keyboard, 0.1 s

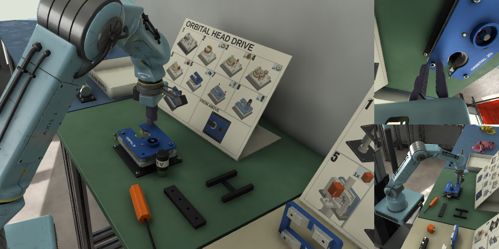R -72 466 782, 1 100 0, -30 0 -95, 16. Base. Camera 542, 3 52 85, 100 -5 0

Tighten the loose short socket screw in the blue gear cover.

> d1 f2 s1 q9
